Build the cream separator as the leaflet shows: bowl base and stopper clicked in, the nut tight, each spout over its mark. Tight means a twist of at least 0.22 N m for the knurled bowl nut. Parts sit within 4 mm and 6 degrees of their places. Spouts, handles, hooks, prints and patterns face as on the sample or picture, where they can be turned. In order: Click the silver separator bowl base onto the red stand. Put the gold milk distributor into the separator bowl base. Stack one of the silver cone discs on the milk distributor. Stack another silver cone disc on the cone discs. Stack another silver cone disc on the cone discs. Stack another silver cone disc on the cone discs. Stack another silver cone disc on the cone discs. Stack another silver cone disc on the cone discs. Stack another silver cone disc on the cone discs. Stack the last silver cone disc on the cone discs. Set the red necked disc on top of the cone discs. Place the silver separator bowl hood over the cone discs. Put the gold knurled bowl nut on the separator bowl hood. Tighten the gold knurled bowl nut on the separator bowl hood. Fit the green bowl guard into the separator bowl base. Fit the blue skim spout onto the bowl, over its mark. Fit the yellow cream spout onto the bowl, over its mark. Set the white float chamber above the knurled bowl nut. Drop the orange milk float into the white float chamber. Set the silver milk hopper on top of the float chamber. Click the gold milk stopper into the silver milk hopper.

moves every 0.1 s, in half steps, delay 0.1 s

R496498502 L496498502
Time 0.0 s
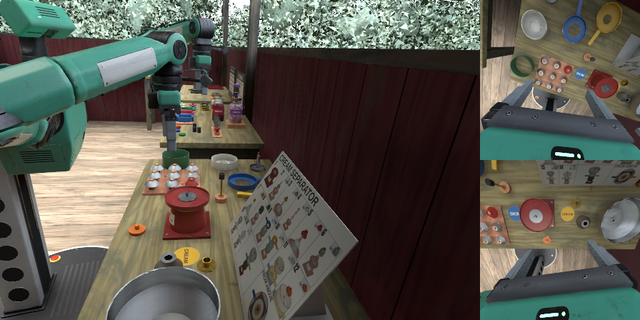C522 R460561418500600500532500405110e411528343 L466543523500600500532500405110e399503587

B502496497
B506486491
B511472482
B516458474
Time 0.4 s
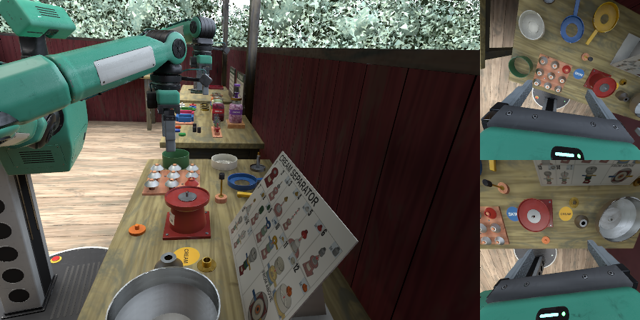C522 R462560409500600500529500404110e411528336 L472542513500600499529499404110e406503581

B520449468
B522444465
L497498499 B522444464
B520447467
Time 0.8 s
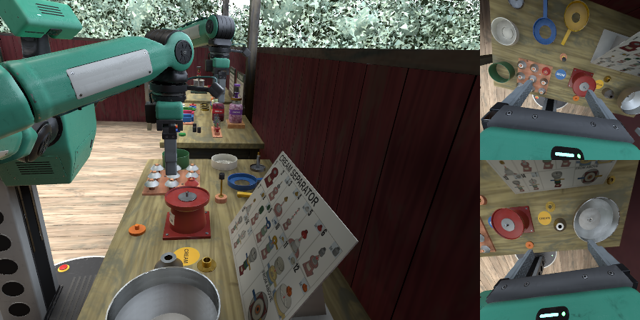C522 R470561379500600501521501402110e411528310 L489543482500600500520500402110e430503554

B518455471
B513467479
B508481487
R495494509
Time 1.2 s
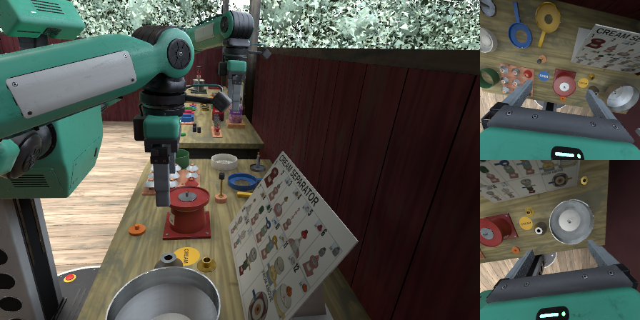C522 R473561358500600501514501401110e411528293 L498543459500600500514500401110e444503536

hold
hold
hold
hold
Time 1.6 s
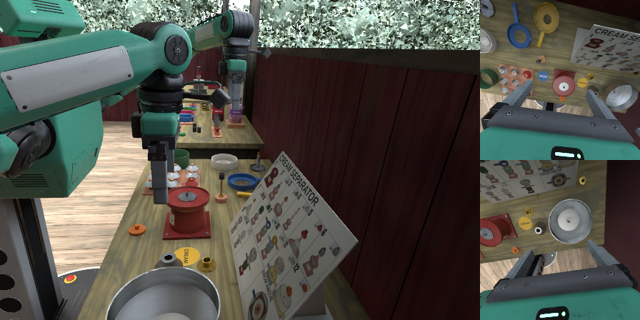C522 R472560359500600500514500401110e410528293 L498542461500600499514499401110e445503535

hold
hold
hold
R501496511 L500506513500500500460
